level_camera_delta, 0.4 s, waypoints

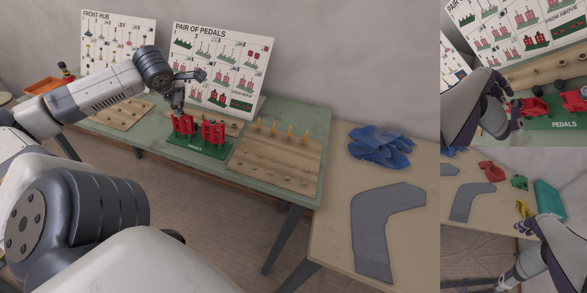R 574 279 -151, 0 100 0, 74 0 68, 96, tips 15 -12 123, 21 106 124, 4 106 125, -13 107 122, -28 104 102. L -127 417 564, 1 100 0, -5 0 -100, 10, tips 17 -29 106, 18 -65 108, 6 -44 74, -10 -41 66, -21 -39 59. Base. Head 47 46. Camera 534, 0 72 70, 100 0 0

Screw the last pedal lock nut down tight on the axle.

R500500500t500500500 L500500498499414500499t500498500i500503500m500500500r500500500l500499499 B500500500 E498500
